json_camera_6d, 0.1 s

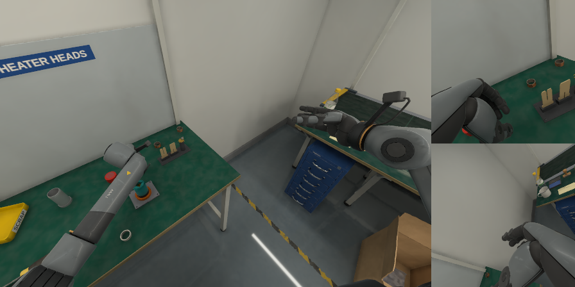R 238 -77 488, -85 -20 49, 53 -30 80, 96, tips 17 -13 122, 29 106 123, 6 107 125, -18 107 121. L -334 73 778, 17 54 82, 67 55 -50, 16, tips 16 -31 123, 25 -63 125, 6 -64 124, -13 -40 67. Base. Head -10 45. Camera 726, 0 -71 -70
{"right": {"position": [0.238, -0.077, 0.488], "rotation": [0.015, -0.932, -0.363, 0.526, -0.302, 0.795], "gripper": 0.096, "thumb": [0.017, -0.013, 0.122], "index": [0.029, 0.106, 0.123], "middle": [0.006, 0.107, 0.125], "ring": [-0.018, 0.107, 0.121]}, "left": {"position": [-0.334, 0.073, 0.778], "rotation": [0.724, -0.635, 0.268, 0.668, 0.550, -0.502], "gripper": 0.016, "thumb": [0.016, -0.031, 0.123], "index": [0.025, -0.063, 0.125], "middle": [0.006, -0.064, 0.124], "ring": [-0.013, -0.040, 0.067]}, "base": [0.000, 0.000, 0.000], "head": [-0.171, 0.778]}

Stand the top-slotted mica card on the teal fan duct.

{"right": {"position": [0.238, -0.078, 0.488], "rotation": [0.015, -0.932, -0.363, 0.526, -0.301, 0.796], "gripper": 0.096, "thumb": [0.017, -0.013, 0.122], "index": [0.029, 0.106, 0.124], "middle": [0.006, 0.107, 0.125], "ring": [-0.018, 0.107, 0.121]}, "left": {"position": [-0.334, 0.073, 0.778], "rotation": [0.724, -0.636, 0.268, 0.668, 0.550, -0.501], "gripper": 0.017, "thumb": [0.016, -0.030, 0.123], "index": [0.025, -0.063, 0.125], "middle": [0.006, -0.064, 0.124], "ring": [-0.013, -0.040, 0.067]}, "base": [0.018, 0.000, -0.017], "head": [-0.171, 0.778]}
